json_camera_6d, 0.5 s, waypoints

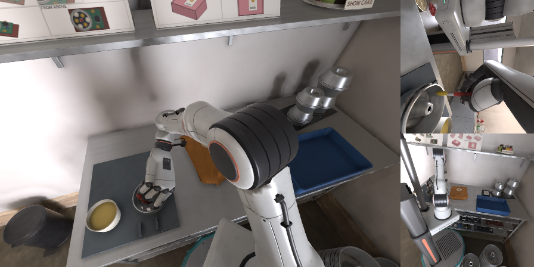R -192 241 591, -60 77 24, 49 58 -65, 7, tips 20 51 177, 34 78 178, 9 80 179, -14 61 79, -31 59 72. Base. Head 26 50. Camera 1645, 0 -64 -77
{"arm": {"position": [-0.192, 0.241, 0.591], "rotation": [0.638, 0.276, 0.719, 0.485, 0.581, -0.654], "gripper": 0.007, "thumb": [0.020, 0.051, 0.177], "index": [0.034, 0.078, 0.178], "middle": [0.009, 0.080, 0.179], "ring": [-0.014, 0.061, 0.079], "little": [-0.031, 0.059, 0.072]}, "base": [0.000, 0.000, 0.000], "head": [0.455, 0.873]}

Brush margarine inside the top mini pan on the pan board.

{"arm": {"position": [-0.263, 0.224, 0.605], "rotation": [0.640, 0.272, 0.718, 0.484, 0.584, -0.652], "gripper": 0.000, "thumb": [0.023, 0.071, 0.170], "index": [0.031, 0.066, 0.173], "middle": [0.009, 0.070, 0.175], "ring": [-0.014, 0.061, 0.079], "little": [-0.030, 0.059, 0.072]}, "base": [0.000, 0.000, 0.000], "head": [0.455, 0.873]}
